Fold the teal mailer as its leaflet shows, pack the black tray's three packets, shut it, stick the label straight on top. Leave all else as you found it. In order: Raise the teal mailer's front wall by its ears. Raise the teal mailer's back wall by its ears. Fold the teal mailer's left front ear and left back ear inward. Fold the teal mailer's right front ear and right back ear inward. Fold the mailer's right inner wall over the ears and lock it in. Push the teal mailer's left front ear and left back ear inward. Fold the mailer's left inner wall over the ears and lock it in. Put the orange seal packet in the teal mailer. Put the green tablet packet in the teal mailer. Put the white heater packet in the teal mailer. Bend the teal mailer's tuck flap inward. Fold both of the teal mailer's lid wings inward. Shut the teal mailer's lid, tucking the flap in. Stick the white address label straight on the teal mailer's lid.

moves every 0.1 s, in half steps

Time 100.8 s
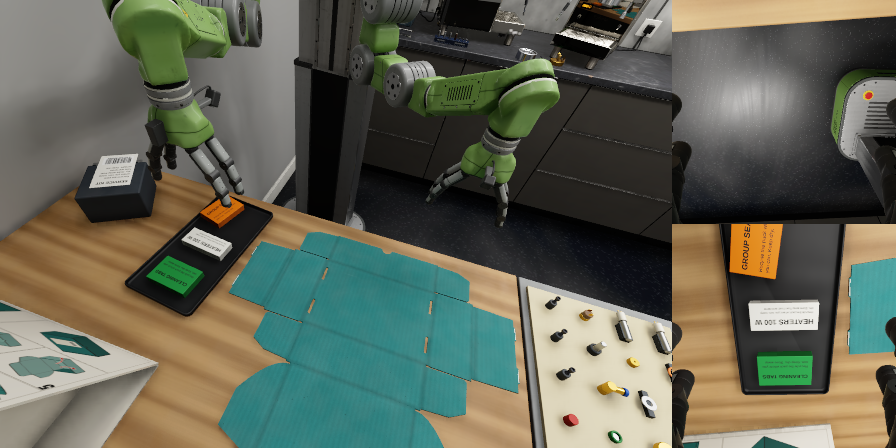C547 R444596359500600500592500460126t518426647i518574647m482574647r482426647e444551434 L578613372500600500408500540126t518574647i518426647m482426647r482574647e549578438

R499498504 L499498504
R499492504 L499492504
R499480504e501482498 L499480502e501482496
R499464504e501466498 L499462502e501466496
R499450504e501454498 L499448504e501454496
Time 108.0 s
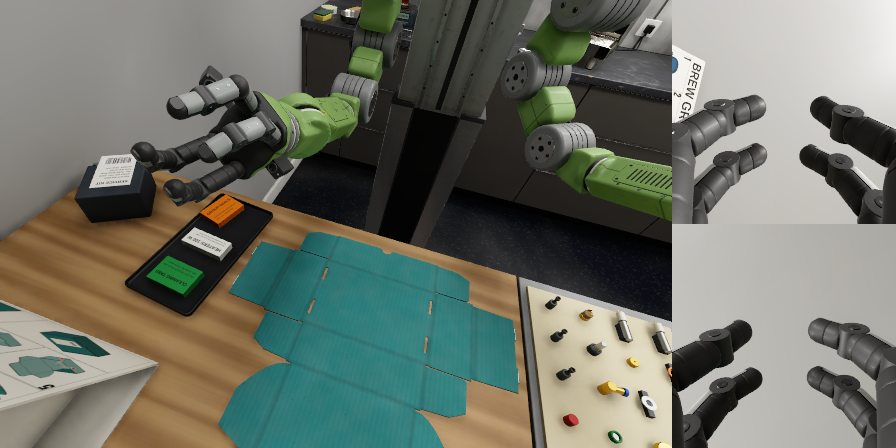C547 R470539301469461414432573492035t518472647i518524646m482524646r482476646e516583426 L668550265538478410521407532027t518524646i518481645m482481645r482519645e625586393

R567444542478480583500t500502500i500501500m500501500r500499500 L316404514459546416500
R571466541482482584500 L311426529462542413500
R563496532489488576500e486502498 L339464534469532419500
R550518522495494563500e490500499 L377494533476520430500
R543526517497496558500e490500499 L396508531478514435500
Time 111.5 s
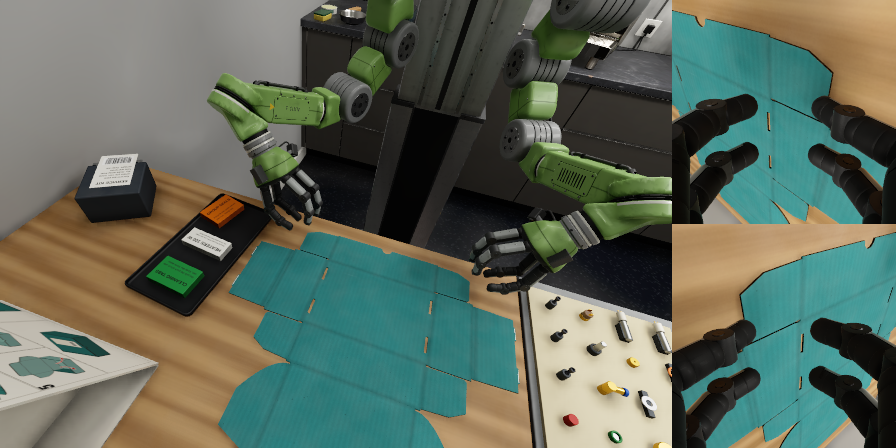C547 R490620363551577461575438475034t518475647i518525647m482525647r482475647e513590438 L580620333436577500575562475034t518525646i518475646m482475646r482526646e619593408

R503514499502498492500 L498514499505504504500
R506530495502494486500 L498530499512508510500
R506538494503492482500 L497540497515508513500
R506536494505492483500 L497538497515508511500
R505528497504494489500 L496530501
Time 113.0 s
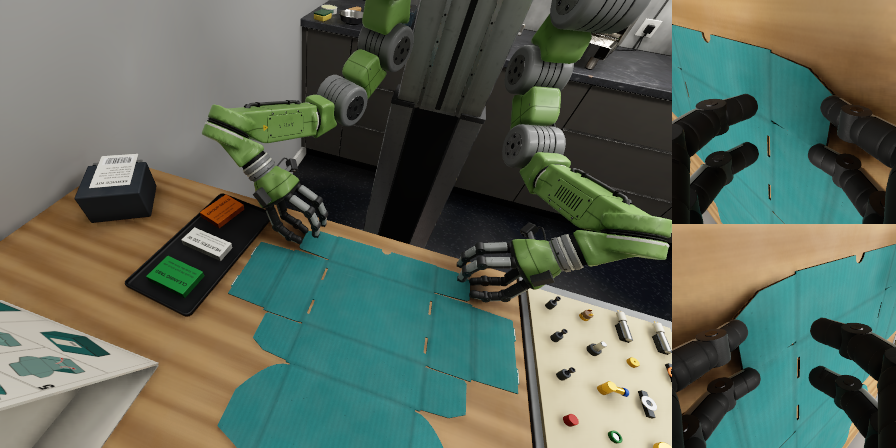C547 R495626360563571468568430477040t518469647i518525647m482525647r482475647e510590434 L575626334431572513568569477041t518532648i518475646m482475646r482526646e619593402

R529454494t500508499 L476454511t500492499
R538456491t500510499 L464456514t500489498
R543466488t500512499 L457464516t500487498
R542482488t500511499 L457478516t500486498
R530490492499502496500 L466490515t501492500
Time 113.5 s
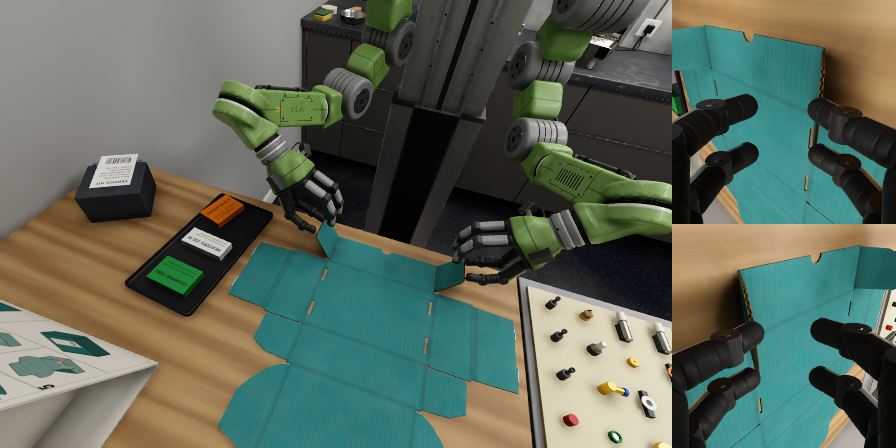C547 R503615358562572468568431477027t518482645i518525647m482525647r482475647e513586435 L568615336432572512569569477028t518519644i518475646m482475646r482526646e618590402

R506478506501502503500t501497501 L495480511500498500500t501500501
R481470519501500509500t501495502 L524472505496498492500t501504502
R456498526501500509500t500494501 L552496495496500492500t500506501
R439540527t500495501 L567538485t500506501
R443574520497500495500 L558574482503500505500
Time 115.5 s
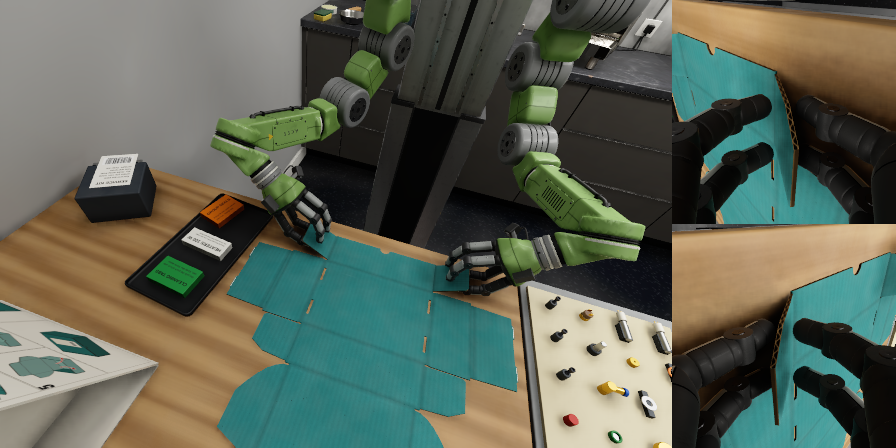C547 R499631361566567467564426479009t519488647i518513647m482513647r482487647e512592436 L571631338427567513564574479014t519514646i518484646m482486646r482514646e619595407

R500498500503500497500t500505500i500495500m500495500r500505500 L500498500504500501500t500496500i500504500m500505500r500495500
R499492496519502487500t500505500i500495500m500495500r500505500 L499492496521498498500t500496500i500504500m500505500r500495500
R495486490536506478500t500505500i500495500m500495500r500505500e482482478 L500486487543494497500t500496500i500504500m500505500r500495500e497480436
R492486485549508471500t500501499i500499499m500498499r500501499e446452439 L498486480556492494500t500496500i500504500m500505500r500495500e500490454
R489490482554508467500t500507496i500492496m500490495r500508496 L498488479562490496500t500501500i500504500m500501500r500496500
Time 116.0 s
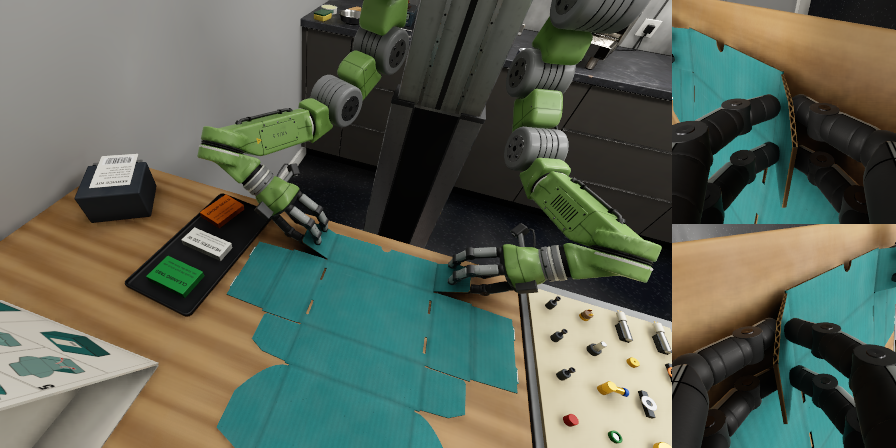C547 R498629359575563479552425460001t519491648i518508647m482510648r482493647e505586428 L570629337427563527566575502004t519510647i518490646m482490647r482507647e618593397

R488492484554516462500t500513493i500484492m500482491r500515492 L500492481566484502500i500505500m500501499
R492500493552528455500t500518491i500481490m500477488r500519490 L504498487569474507500i500505500r500499500
R495500509553540451500i500484492m500476488r500516492 L508500502571462507500t500493498i500504498m500509497r500495498
R500502521557548453500i500486492r500514492 L512502516572452506500t500487495i500510494m500518493r500487494
R506502529559558453500i500487493r500513493 L513502527572442506500t500482492i500516490m500525488r500480488
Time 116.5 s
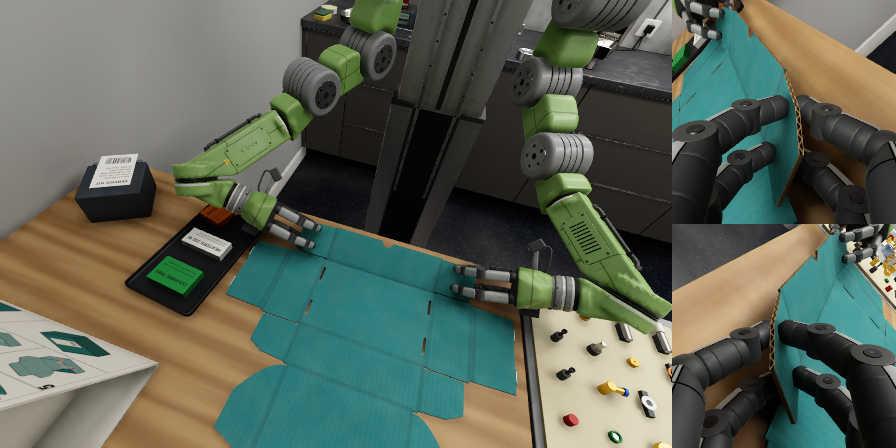C547 R496628358591536481506442419000t518490647i518503644m482512648r482497645e492575419 L571628334415536538553558563000t519511647i518496645m482488648r482504646e621587386

R510500528559566458500 L509502530573434502500i500516491m500528486r500480489
R511498524565568468500i500486493m500473485 L506498527572432491500r500481489
R510492516571564474500 L502494520573438481500i500515493
R507490504579550481500e566510552 L499492510574450471500i500514493m500525486r500479487
R503492497584536484500m500475487r500515491 L497494501576464463500
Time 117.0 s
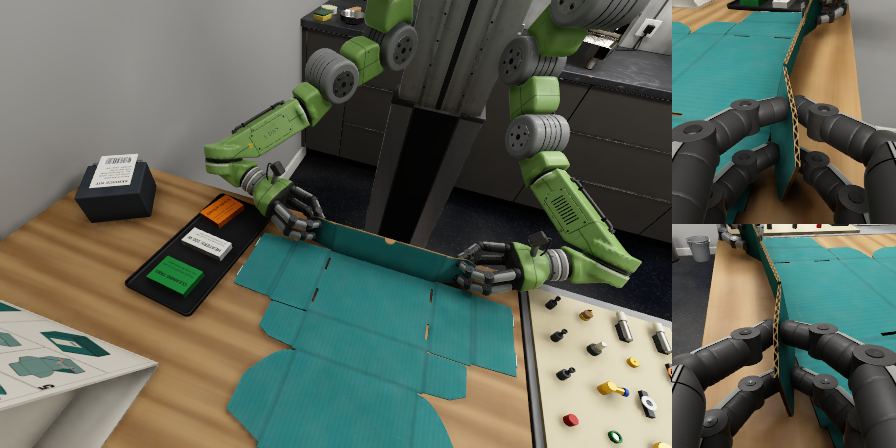C547 R498626363581531451448503415000t519491646i518504644m482509647r482495646e504577434 L572626339405531508507497600000t519509646i518496644m482492647r482505647e621589408

R502496492581524488500m500477488r500517490 L497496495575476462500t500486494i500514494m500522488r500476486
R499498491578518491500e498488487 L498502493570484463500
R496504486574512492500m500479488r500519489e484496472 L495508488565490466500
R495508484568508490500e469494457 L494514486562494469500
R497514484562504488500e464492449 L495516484557496472500r500476485
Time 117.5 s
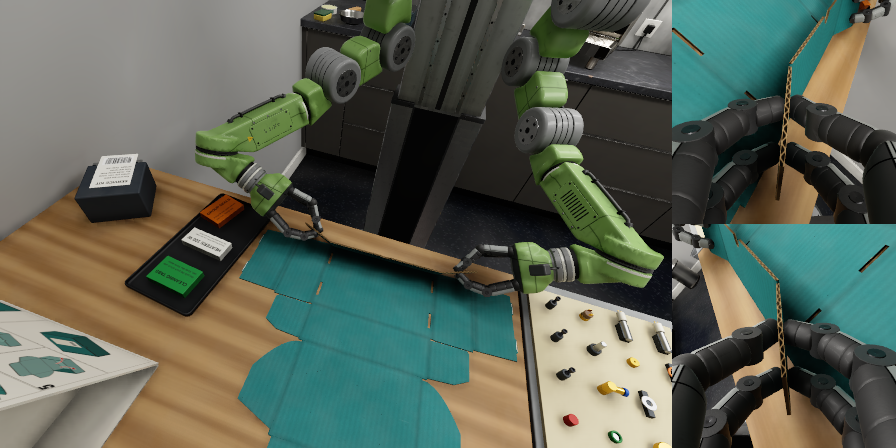C547 R497626359580550466440559446000t519493646i518506645m482508647r482494646e502574429 L571626336415548520485440579000t519508645i518494644m482492647r482505647e620581399

R498512485551502491500e470498455 L494512486545498476500
R502504501508500502500 L499504502504502493500t500489495r500477486
R509494519460496513500 L504494520460506513500i500519491m500523487
R513490533436492516500t500514493i500482492m500478488 L508492534438508523500i500517492
R513490533432490517500 L510492536433510525500
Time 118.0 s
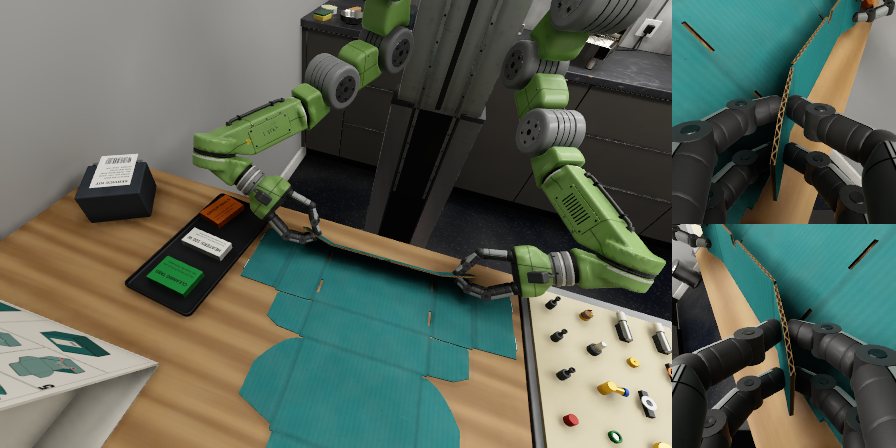C547 R497627359580551467440559447000t519493646i518507645m482508647r482495646e505578432 L571627335415549520484440578000t519507645i518493645m482492647r482505647e620582401

R512496529431488514500 L509498532433512525500
R509502524431482514500 L507502523435518528500
R504506514430468516500 L505506512433532527500e503500497
R501504504431452520500 L501506504432546523500e507492458
R506500495447440523500 L494500500442560511500
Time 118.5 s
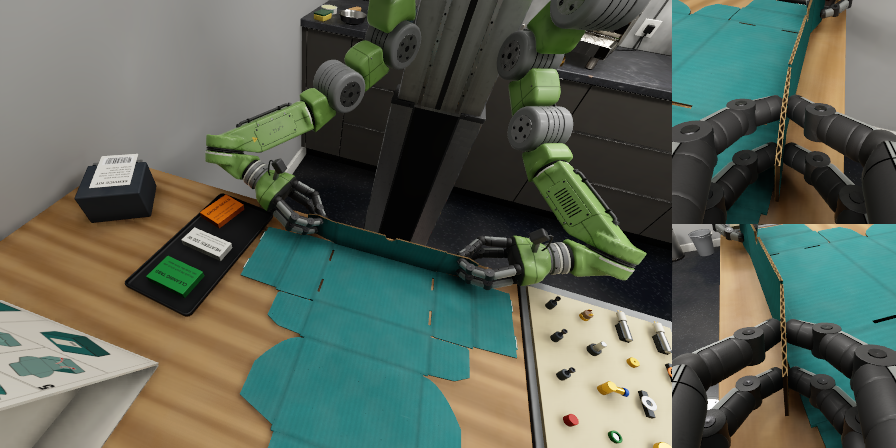C547 R498626365583534456453500412000t519494646i518507645m482507646r482494646e506583436 L574626342407533513514499599000t519507645i518494645m482492647r482505647e621585406

R513494492466432529500e453464437 L487494500453568496500e502494453
R521488488480434536500i500483492r500520488e472448437 L477490501462566482500
R529488488488442538500i500481491m500480489r500519489e495452450 L472490504470558476500t500487494i500518492m500523488r500479488e487486460
R527492494494464525500e507472471 L477492507481536481500
R517496499498488512500i500482491r500515492
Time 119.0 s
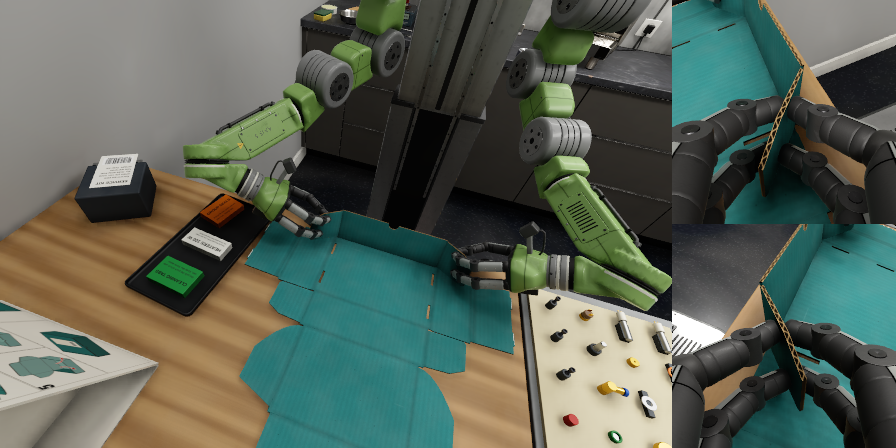C547 R500625364586550491503477403000t518492645i518506645m482511648r482498644e499572422 L571625342425549544560523577000t518508645i518494645m482489648r482503646e619582390

Rm500474486r500511495
L489500507
R509500497500502500500t500511496i500486494m500480490r500507497 Lt500490496i500513494m500520490r500487493
R508498488t500504499i500495498m500493497r500502499 L487498494t500496499i500505498m500507497r500495498
R505494476t500499500i500501500m500501500r500499500 L484496485t500501500i500499500m500499500r500501500
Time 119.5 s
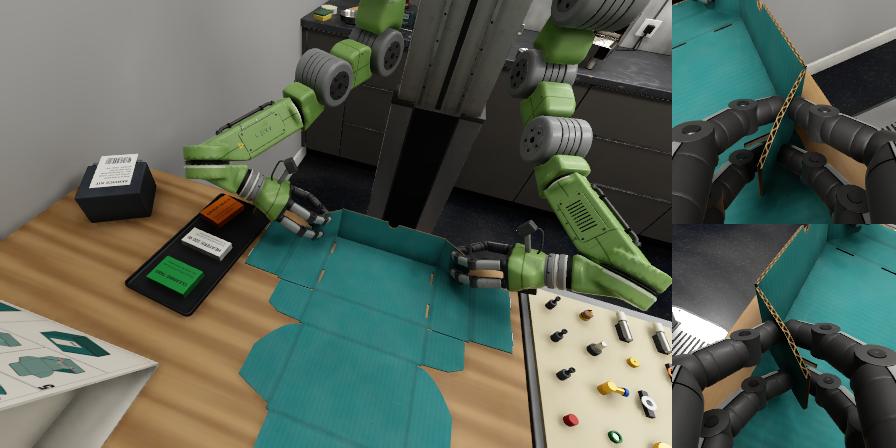C547 R501624364586551494507477403000t518492645i518506645m482513649r482499644e498572421 L571624342427551546562523575000t518508645i518494645m482488649r482502646e618581389

R512492468r500498500 L474494482r500502500
R517492465t501499500i500501499m500500499r500497500 L467492484497498497500t501501500i500498500m500500499r500503500
R520492469t501498500i500501499m500498498r500496500 L465492485t501502500i500498499m500501498r500504500
R523492472t501497500i500506500m500501497r500491501 L466492489t501504500i500494500m500499497r500508500
R521494479t502493499i500513501m500505496r500484502 L472494496t501509500i500488501m500493497r500517501
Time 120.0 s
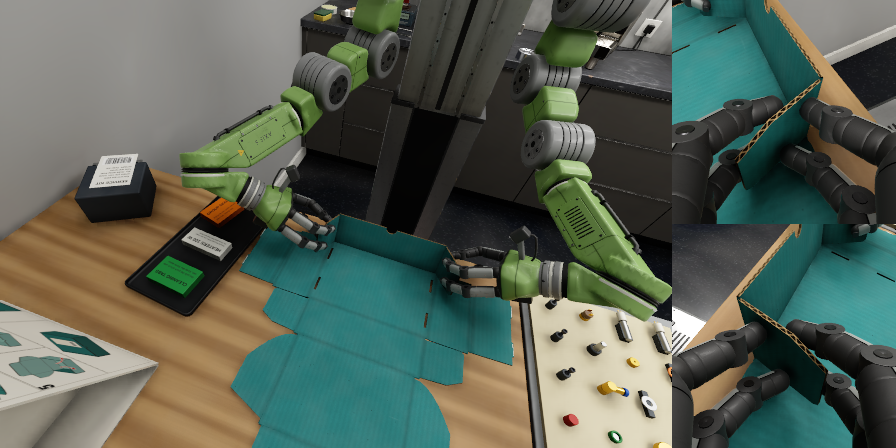C547 R503623355585552495507477403014t517480647i518510645m482521649r482495644e498572417 L564623336428552546563522574012t517519646i518491645m482481649r482506645e616581384

R516498490t502489499i500518502m500510496r500479503 L481496500t502514500i500482501m500488496r500521501
R502500507t502488499i500515501m500511496r500482502 L502500507t502515500i500484501m500486497r500518501
R489502522t502492499m500509497r500488501 L524504512t502512500m500493499
R483506535i500505500m500502500 L536506520t501508501i500495501m500498501
R477506539502502501500t500501500m500499502 L540504519501498498500t500499501m500502502r500502500
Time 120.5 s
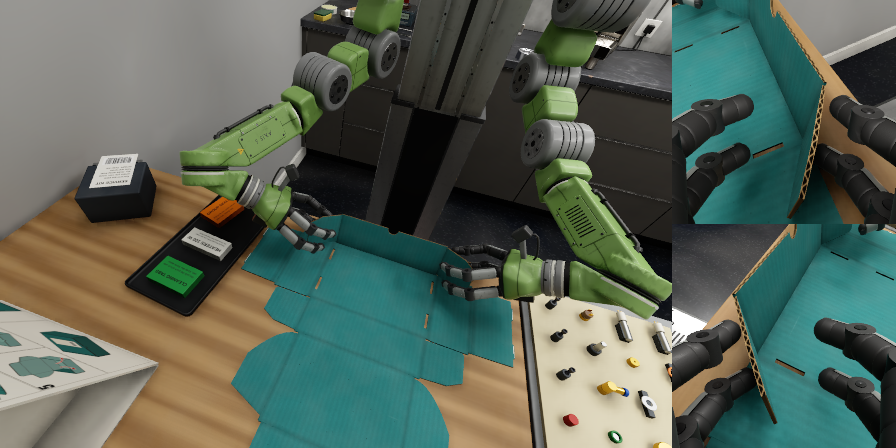C547 R501623358585552493506477403047t519465646i518528646m482532644r482472647e498572418 L567623337427552545562522575049t520537646i518472646m482469646r482528647e617581386

R454496528512510502500t499503501 L552496493510490495500t499493501m500502501
R431486508525522499500t499504501m500498501 L561488465521478486500t499491500
R437486480542536499500t500504501e458488479 L540486445535464475500e516462457
R457488457557548499500t500503500i500495499m500495499r500505499e474504477 L512488441547454469500
R470488449563552499500t500508498i500487497m500487497r500513497 L495488442552448466500
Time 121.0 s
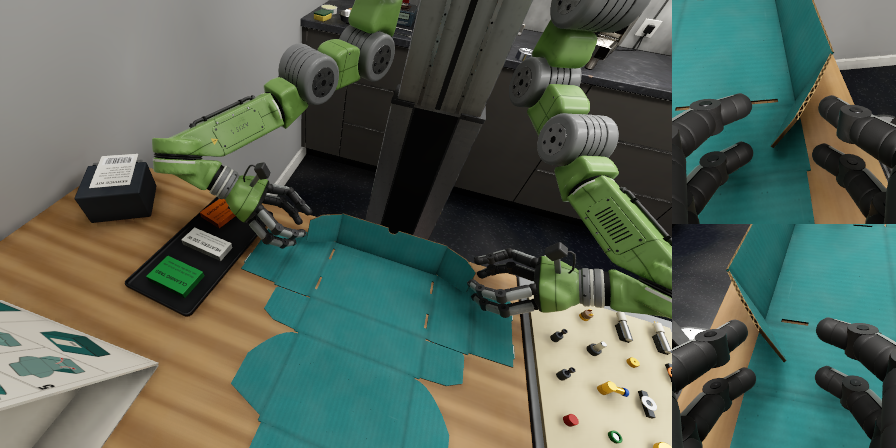C547 R488621357584554488481507402042t519470647i518528646m482529646r482472646e490569416 L577621328425553540543493590042t519529647i518471647m482471647r482529647e621574380

R476486451563554499500t500501500i500501500m500500501r500499500 L492488445553446464500
R480490450563554499500m500504501 L489490446551446464500
R483494448563556499500 L485494447551444464500
R484496445563556499500 L481496446551444464500
R486496443563554499500m500501500 L481498446553446464500
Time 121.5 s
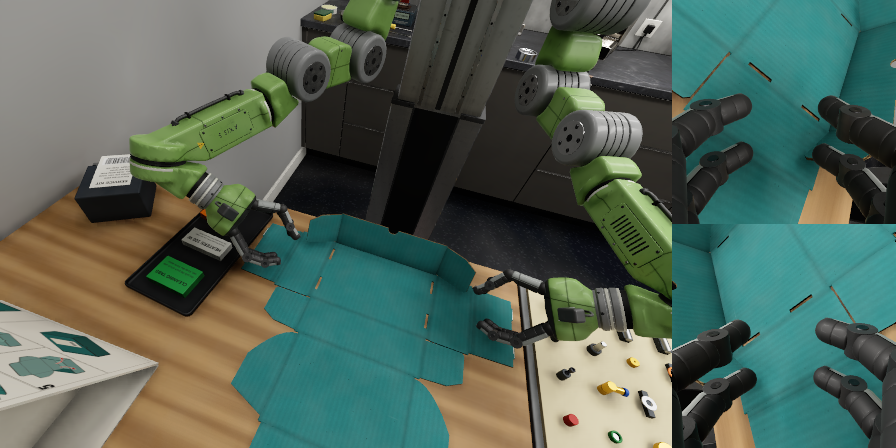C547 R482620342577561482441557442041t518471647i518529646m482529646r482472646e485563408 L573620313427561531487443581042t519529647i518471647m482471647r482529647e619567370

R486496443563554499500 L479496445553446464500
R486498443563554499500 L479498445551444464500
R486498445563554499500 L481498448551446464500
R486496450559552499500 L481496452548450467500
R493496469537534501500e492482472 L489496469530466478500e487540475
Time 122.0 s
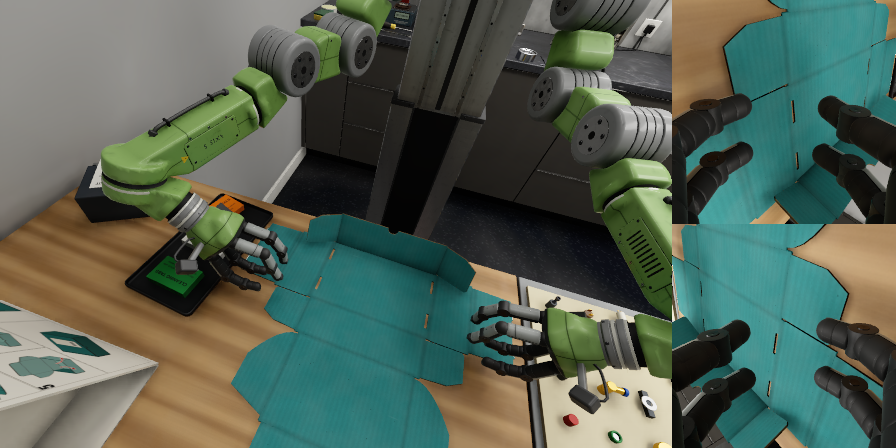C547 R477620327570569484432572514042t518471647i518529646m482529646r482471646e480555395 L568620298434569529437428529042t519529647i518471647m482471647r482529647e614558355

hold
hold
hold
hold
hold
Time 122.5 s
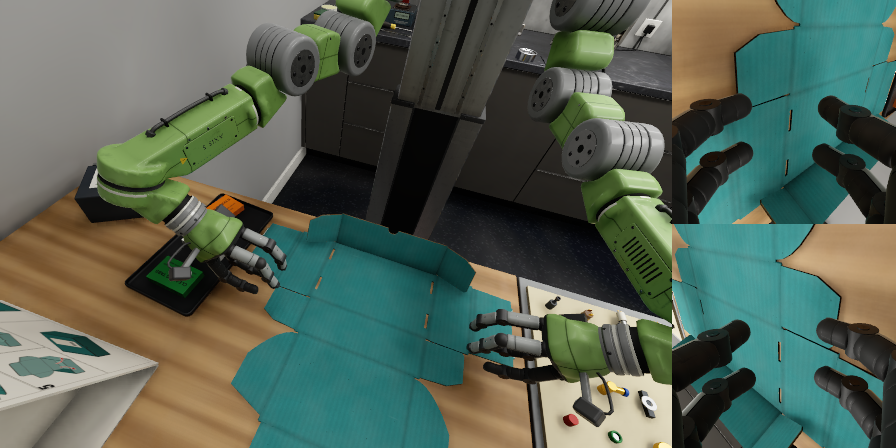C547 R477620326569571484433571522042t518471647i518529646m482529646r482471646e480554394 L567620297435571528432430522042t519529647i518471647m482471647r482529647e614564356

hold
R501498503 L501498503
hold
R503496505
hold
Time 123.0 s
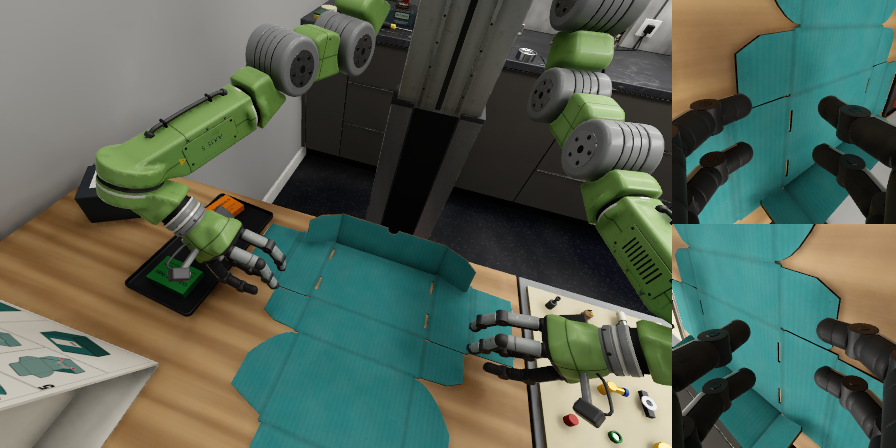C547 R477620325569571484433571522042t518471647i518529646m482529646r482471646e480554394 L567620297435571528432430522042t519529647i518471647m482471647r482529647e614564356

hold
R503514503502500501500t500501500i500499500m500499500r500501500e499502496 L494516498502504501500i500501500m500501500r500499500e494504479
R505532504504502499500t500505499i500494499m500493499r500507499e498504493 L485532493504508499500t500495499i500507498m500507498r500493498e488506465
R505540504t500502500i500498500m500498500r500502500 L482538490504510499500t500498500i500503500m500502500r500498500
R505538504503500499500t500503499i500496499m500496499r500504499 L482536490503508499500t500497499i500505499m500505499r500496499
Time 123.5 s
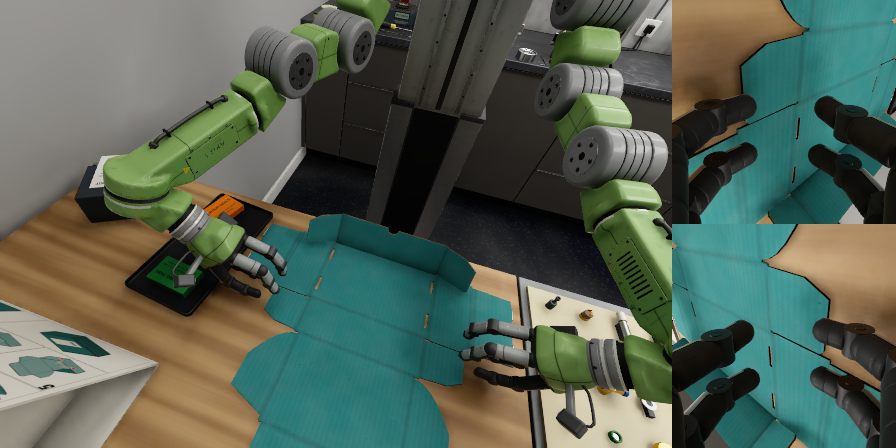C547 R477625326569571485433571524036t518474646i518526646m482525646r482475646e480555392 L565625295437570533434429523035t519526646i518475646m482474646r482525646e612565350

R505528504t500508498i500489497m500489497r500511497 L489528496t500492498i500511497m500511497r500489497
R508518502t500501500i500498500m500498500r500502500 L494520505t500499500i500502500m500502500r500498500
R511508504t500504499i500494499m500493499r500506499 L495508509t500496500i500506499m500506499r500494499
R514500502t500496501i500506502m500506502r500493502 L493502510t500504502i500493502m500494502r500507502
R515498500500502500500t500497501 L491498510
